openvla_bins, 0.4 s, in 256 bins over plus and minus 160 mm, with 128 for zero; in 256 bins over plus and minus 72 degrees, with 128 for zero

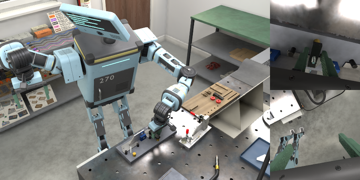R -438 45 1132, 2 80 59, -88 30 -37, 110. L 117 249 1466, -10 71 70, -77 39 -50, 30. Base. Camera 1125, -2 -80 -59

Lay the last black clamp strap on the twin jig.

128 128 128 128 128 128 255 144 92 118 129 127 128 79 128 128 128
